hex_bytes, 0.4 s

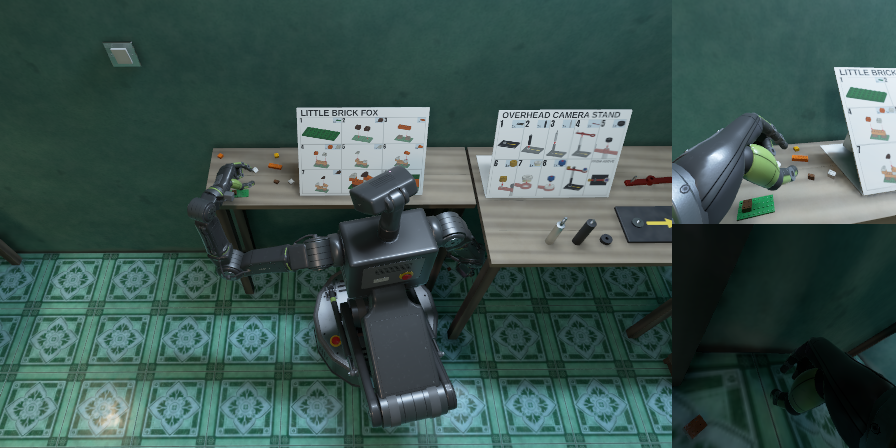R 662 2048 1120, 18 96 20, 62 -27 74, 16, tips 15 25 124, 15 69 126, 7 44 74, -10 41 66, -21 39 60. L -279 1220 981, 62 62 47, 18 47 -86, 16, tips 15 -25 125, 15 -69 126, 6 -43 74, -10 -40 66, -21 -39 59. Base. Camera 2108, 0 84 55, 100 0 0

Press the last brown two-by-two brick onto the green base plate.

9766AC8269309F4A2FD59800800800800800800800800800800800800800800800800800800800800800D41800800800800800800800800800800800800800800800800800800
